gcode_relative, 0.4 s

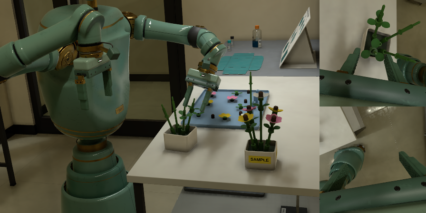R 361 -441 1083, 0 0 -100, 0 -100 0, 110. L 490 -54 937, -20 -54 -82, -98 4 21, 54. Base. Camera 1047 -1427 1457, -42 84 -33, 90 42 -8

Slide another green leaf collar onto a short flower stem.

T2 G91 G1 X1.9 Y4.5 Z13.4
